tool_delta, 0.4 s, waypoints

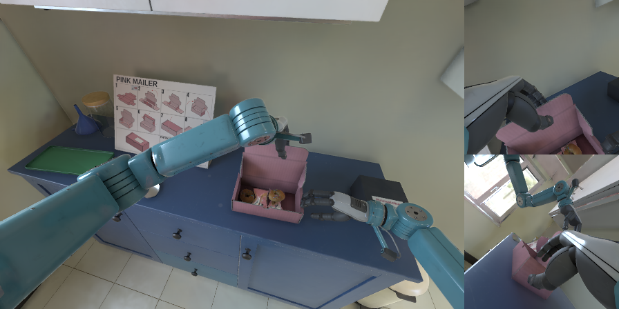R 225 501 292, -66 69 27, -64 -72 27, 40, tips 15 19 124, 21 74 125, 4 74 125. L 143 359 393, 37 93 6, -22 14 -97, 24, tips 15 -27 124, 21 -66 125, 4 -66 125. Base. Head 10 44. Camera 1362, 0 69 72, 100 0 0

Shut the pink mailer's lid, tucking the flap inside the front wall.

R500489507500500500499t500500500i500500500m501500500 L502498500498500499485t500491500i500508500m500509500
